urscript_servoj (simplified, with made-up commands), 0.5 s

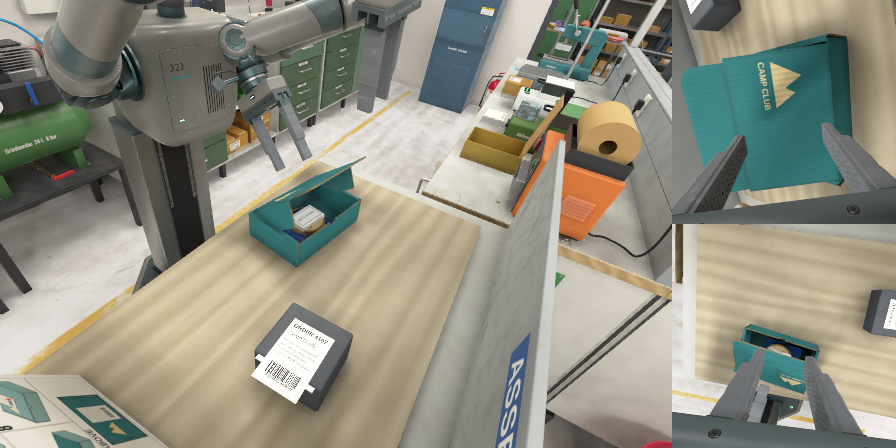R joints 128 9 -108 51 -48 102 36, 668 -55 392, -3 11 -99, 12 -99 -11, 47. L joints 118 8 -96 135 -104 93 37, 475 -25 180, 64 -1 -77, -77 1 -64, 90. Torso joints 633. Base. Camera 930 -552 584, -39 66 -64, 80 59 12
right: servoj([2.2338, 0.1554, -1.8790, 0.8957, -0.8371, 1.7877, 0.6296])
right: rq_move(161)
left: servoj([2.0601, 0.1338, -1.6694, 2.3529, -1.8086, 1.6185, 0.6412])
left: rq_move(76)
set_torso([0.633])
set_base([0.000, 0.000, 0.0000])

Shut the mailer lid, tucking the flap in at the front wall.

right: servoj([2.1471, 0.1287, -1.9859, 1.0795, -0.8614, 1.6135, 0.8452])
right: rq_move(252)
left: servoj([2.0590, 0.1354, -1.6709, 2.3603, -1.8197, 1.6162, 0.6386])
set_base([0.000, 0.000, -0.0001])
